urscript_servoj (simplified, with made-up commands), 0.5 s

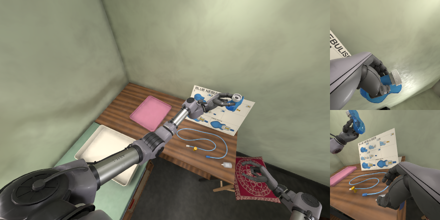R joints 28 25 59 84 -78 -17, 556 -284 124, -23 79 -57, 96 29 0, 41, tips 15 19 124, 23 75 125, 5 75 125, -11 40 66, -27 37 60. L joints 45 -7 51 106 -36 -1, 752 -26 379, 18 -91 37, -98 -20 -1, 22, tips 9 -25 124, 22 -62 125, 5 -63 124, -12 -44 56, -28 -40 51. Torso joints 549. Base. Head 37 56. Camera 217 43 851, 45 34 -83, 60 -80 0
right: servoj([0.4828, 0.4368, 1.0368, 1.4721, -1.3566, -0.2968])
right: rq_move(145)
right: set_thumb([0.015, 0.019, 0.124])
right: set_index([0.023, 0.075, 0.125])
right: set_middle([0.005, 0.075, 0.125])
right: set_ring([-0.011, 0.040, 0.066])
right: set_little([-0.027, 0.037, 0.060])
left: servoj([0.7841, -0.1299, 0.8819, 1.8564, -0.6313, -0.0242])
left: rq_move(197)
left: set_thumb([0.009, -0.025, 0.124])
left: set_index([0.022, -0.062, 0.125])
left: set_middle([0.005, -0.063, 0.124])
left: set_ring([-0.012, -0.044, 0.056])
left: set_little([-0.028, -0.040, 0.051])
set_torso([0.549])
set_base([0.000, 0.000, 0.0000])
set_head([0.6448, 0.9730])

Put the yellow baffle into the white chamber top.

right: servoj([0.4837, 0.4391, 1.0349, 1.4733, -1.3583, -0.2980])
right: set_ring([-0.011, 0.041, 0.066])
left: servoj([0.7843, -0.1318, 0.8804, 1.8581, -0.6302, -0.0268])
left: rq_move(238)
left: set_thumb([0.013, -0.045, 0.118])
left: set_index([0.021, -0.052, 0.122])
left: set_middle([0.005, -0.054, 0.120])
left: set_ring([-0.012, -0.043, 0.056])
left: set_little([-0.027, -0.039, 0.051])
set_base([-0.003, 0.129, 0.0003])
